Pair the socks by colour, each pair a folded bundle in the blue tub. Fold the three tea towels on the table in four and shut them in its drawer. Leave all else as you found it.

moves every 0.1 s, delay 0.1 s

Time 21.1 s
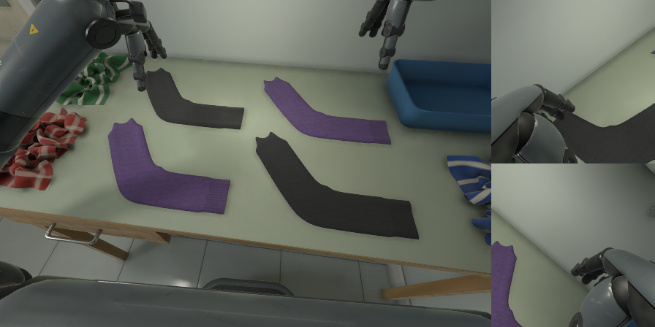C557 R566560359500600499508501600096t517487622i529606624m506607625r482607621e618545273 L447572362500600501492501400096t517513622i529394623m506393625r482393621e389573285 E504556

hold
E510499
E535496
E569492
E599488
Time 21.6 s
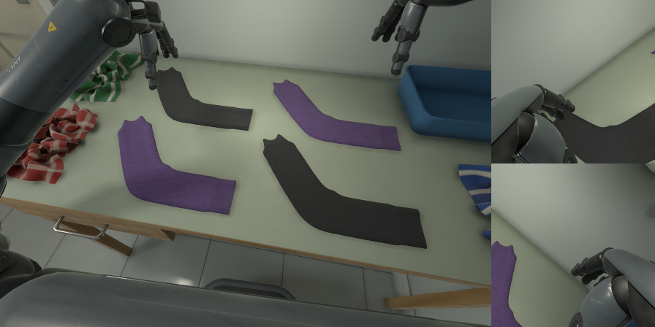C556 R581560350500600499521501598096t517487622i529606624m506607625r482607621e622545258 L464572367500600501480501402096t517513622i529394623m506393625r482393621e397573297 E511556

E614486
E611486
E589489
E554493
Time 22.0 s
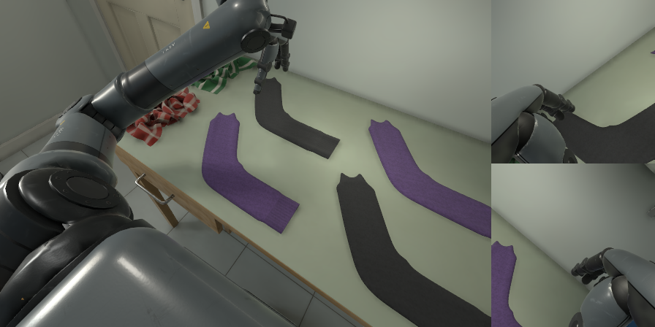C553 R626562300500600499562501578096t517487622i529606624m506607625r482607621e621546199 L529573368501600501438501421096t517513622i529394623m506393625r482393621e437574336 E538552

hold
hold
hold
hold
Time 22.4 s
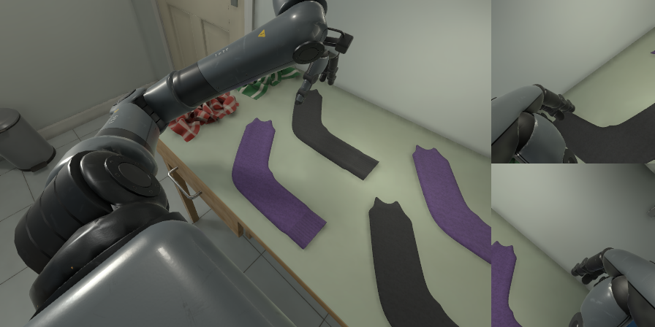C552 R631562288499600499569501572096t517487622i529606624m506607625r482607621e617547188 L541574365501600501431501427096t517513622i529394623m506393625r482393621e447574341 E543552

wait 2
E498500
E484500
E459500
E428500
E397500
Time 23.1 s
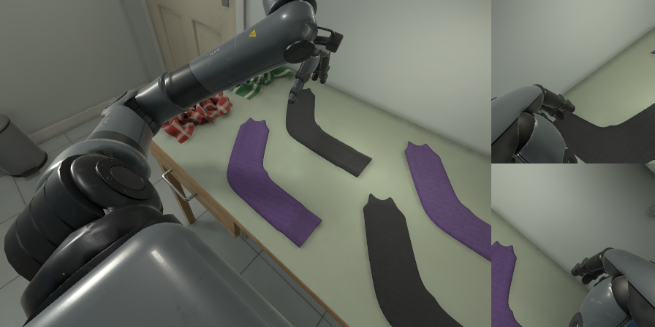C552 R625562301500600499562501579096t517487622i529606624m506607625r482607621e621547200 L527574368501600501439501421096t517513622i529394623m506393625r482393621e436574335 E537552

E372500
E353500
E344500
E345500
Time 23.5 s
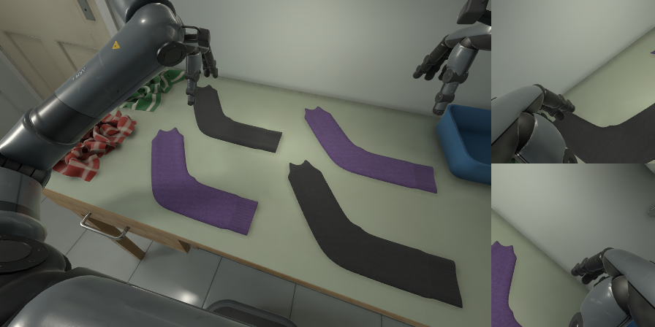C552 R569562356500600499511501599096t517487622i529606624m506607625r482607621e619547268 L451574362500600501490501401096t517513622i529394623m506393625r482393621e391574286 E506552

E354500
E373500
E399500
E432500
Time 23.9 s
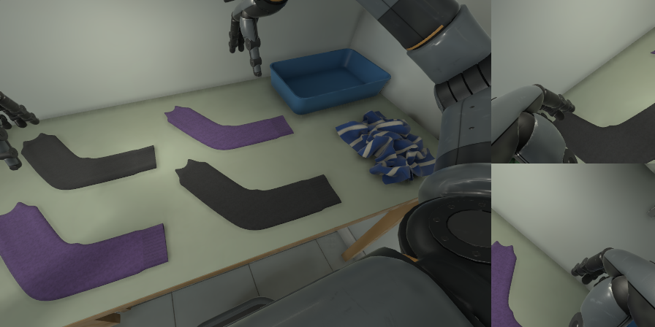C552 R483562373501600499451501587096t517487622i529606624m506607625r482607621e575547331 L383574310500600501549501413096t517513622i529394623m506393625r482393621e379574213 E470552

hold
hold
hold
hold
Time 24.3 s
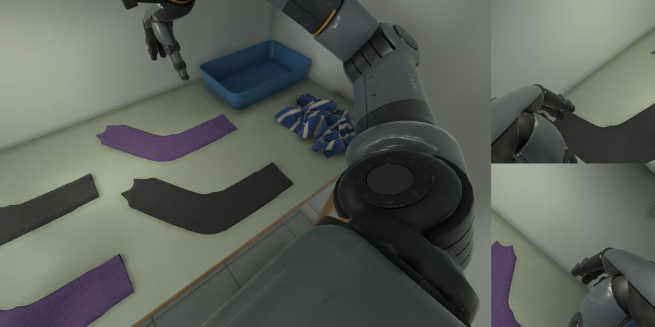C552 R459562369501600499437501578096t517487622i529606624m506607625r482607621e556547342 L371574288499600501564501423096t517513622i529394623m506393625r482393621e383574192 E460552

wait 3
R500499500 L500499500
R500494500e500494500 L500494500e500494500
R500487500e500487500 L500487500e500487500
R500481499e500481500 L500481500e500481500
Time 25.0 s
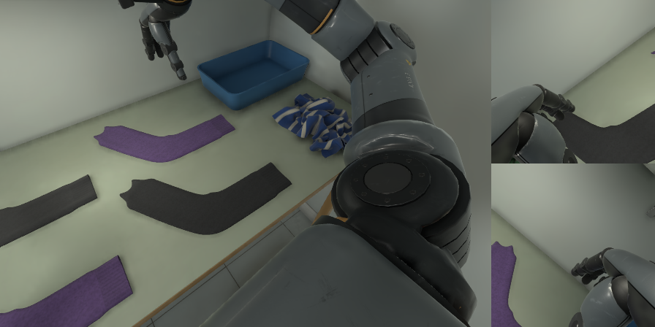C552 R458562368501600499437501577096t517487622i529606624m506607625r482607621e556545342 L371573288500600501564501423096t517513622i529394623m506393625r482393621e384573192 E460552

R501476499e499478500 L501476499e500478501
R500472500e499476500 L500472499e499476502
R500467501e495475501 L500475500e499477501
R500502498499500499500e500499500 L500505498e502501497
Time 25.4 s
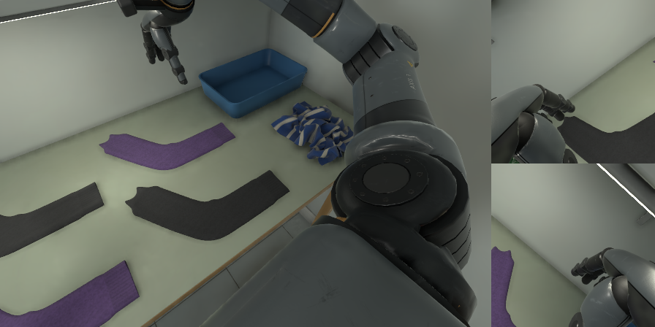C552 R458562368498600502437497578096t517487622i529606623m506607625r482607621e557545342 L371571288499600501564501423096t517513622i529394623m506393625r482393621e383572192 E460552

R499522498e499516500 Le501515499
hold
R499498501
L501499500
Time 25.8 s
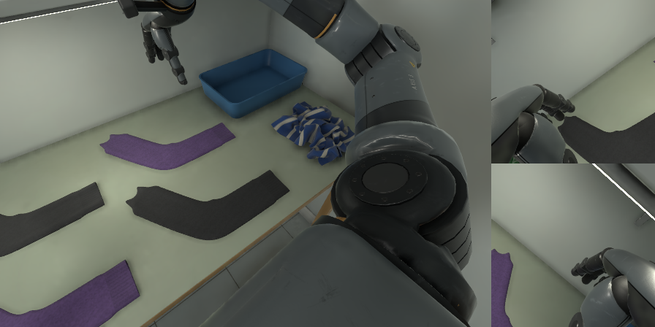C552 R458563368499600501437499577096t517487622i529606623m506607625r482607621e558547342 L371572288500600501564501423096t517513622i529394623m506393625r482393621e383574192 E460552

E502501
E518503
E547507
E581511
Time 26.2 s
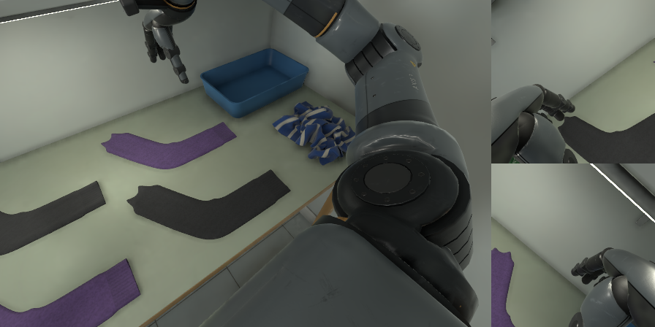C552 R464563369499600500440499580096t517487622i529606623m506607625r482607621e562547340 L373572293499600501561501421096t517513622i529394623m506393625r482393621e382574197 E462552

E606515
E616517
E607515
E581512
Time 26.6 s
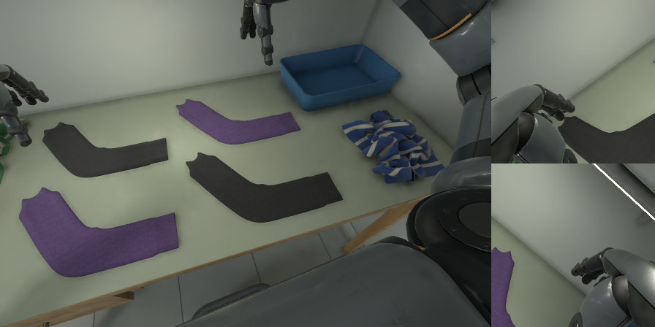C556 R534562371500600500485500599096t517487622i529606623m506607625r482607621e606546298 L418571346500600501516501401096t517513622i529394623m506393625r482393621e380573258 E491556

hold
hold
hold
hold
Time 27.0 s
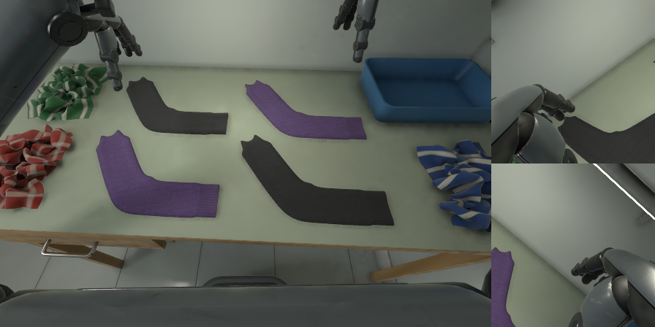C558 R555562364500600500501500600096t517487622i529606623m506607625r482607621e615545281 L437570358500600501500501400096t517513622i529394623m506393625r482393621e386572277 E500557

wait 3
E500495
E497475
E491444
E485410
